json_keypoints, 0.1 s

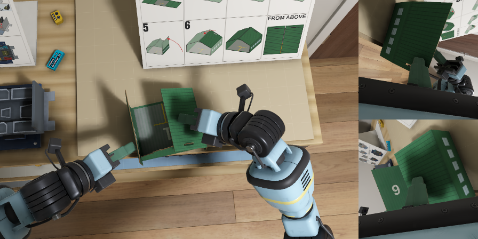R 585 -243 112, 46 60 -65, -19 -65 -73, 0. L 541 -106 145, 34 -75 -57, 12 -57 82, 0. Base. Camera 380 -163 991, 23 -8 -97, -24 -97 2
{"right": {"points": [530.2, -314.9, 190.6, 587.0, -236.1, 119.3, 583.2, -249.2, 104.7]}, "left": {"points": [500.1, -16.6, 213.7, 542.4, -112.0, 153.6, 540.1, -100.7, 137.3]}, "base": [0.0, 0.0, 0.000]}

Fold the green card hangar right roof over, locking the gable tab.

{"right": {"points": [530.9, -314.1, 188.3, 587.3, -235.4, 116.7, 583.4, -248.6, 102.0]}, "left": {"points": [501.9, -52.0, 212.8, 542.1, -147.6, 151.5, 541.8, -135.4, 135.6]}}
